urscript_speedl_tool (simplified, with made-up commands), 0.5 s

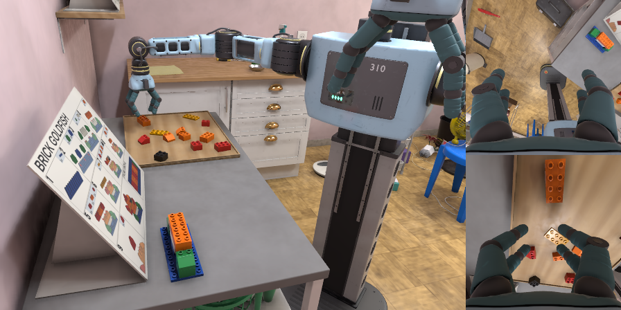R -303 423 1174, 2 100 -2, 84 0 54, 44, tips 19 -30 131, 19 30 130, -19 30 131, -19 -30 131. L 197 105 400, 0 100 0, -80 0 60, 112, tips 19 66 131, 19 -66 131, -19 -66 131, -19 66 131. Base. Camera 511, 2 45 89, 100 -4 0

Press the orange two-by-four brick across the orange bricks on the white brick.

right: speedl(in_tool([0.095, 0.024, 0.034, 0.01, 0.01, -0.03]), a=5)
right: rq_move(154)
right: set_thumb([0.000, 0.000, 0.000])
right: set_index([0.000, 0.000, 0.000])
right: set_middle([0.000, 0.000, 0.000])
right: set_ring([0.000, 0.000, 0.000])
left: speedl(in_tool([0.000, 0.000, 0.001, 0.00, 0.00, 0.00]), a=5)
left: rq_move(0)
left: set_thumb([0.000, 0.000, 0.000])
left: set_index([0.000, 0.000, 0.000])
left: set_middle([0.000, 0.000, 0.000])
left: set_ring([0.000, 0.000, 0.000])
set_base([0.000, 0.000, 0.000])
